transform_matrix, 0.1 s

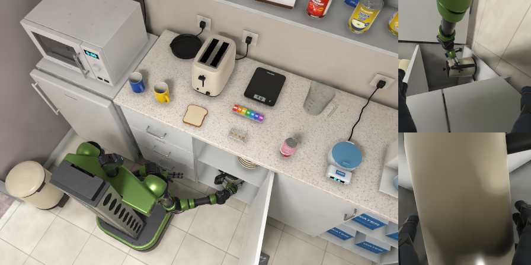R 539 -539 229, 88 25 -41, -25 97 6, 126, tips 0 -90 136, 12 91 136, -12 90 137. L 306 -198 352, 30 -86 -42, -9 41 -91, 126, tips 0 103 127, 12 -101 130, -12 -101 130. Camera -250 -678 2430, 41 22 -88, 45 -89 -1
right matrix: -0.414 -0.246 0.876 0.539 -0.050 0.967 0.248 -0.539 -0.909 0.059 -0.413 0.229; gripper: 0.126; thumb: 0.000 -0.090 0.136; index: 0.012 0.091 0.136; middle: -0.012 0.090 0.137
left matrix: -0.950 -0.095 0.296 0.306 -0.308 0.408 -0.859 -0.198 -0.039 -0.908 -0.417 0.352; gripper: 0.126; thumb: 0.000 0.103 0.127; index: 0.012 -0.101 0.130; middle: -0.012 -0.101 0.130

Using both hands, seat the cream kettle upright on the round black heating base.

right matrix: -0.410 -0.279 0.869 0.546 -0.055 0.958 0.281 -0.537 -0.910 0.067 -0.408 0.229; thumb: 0.000 -0.084 0.140; index: 0.012 0.085 0.139; middle: -0.012 0.084 0.141
left matrix: -0.950 -0.094 0.296 0.306 -0.308 0.408 -0.859 -0.198 -0.040 -0.908 -0.417 0.352; thumb: 0.000 0.103 0.126; index: 0.012 -0.102 0.129; middle: -0.012 -0.102 0.129
